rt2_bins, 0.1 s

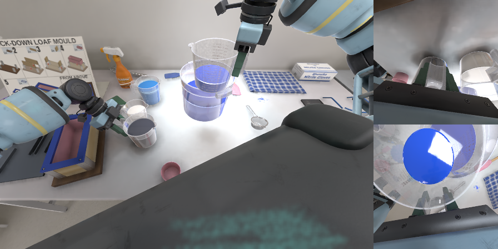R 403 -339 290, 3 -1 -100, 68 -73 3, 35. L 521 47 57, -26 -41 -88, 84 -54 0, 33. Base. Head -26 52. Camera 122 -33 503, 56 -27 -78, -44 -90 0

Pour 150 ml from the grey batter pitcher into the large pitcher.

0 123 146 127 129 129 119 196 128 128 128 128 128 128 255 128 128 128 128 128
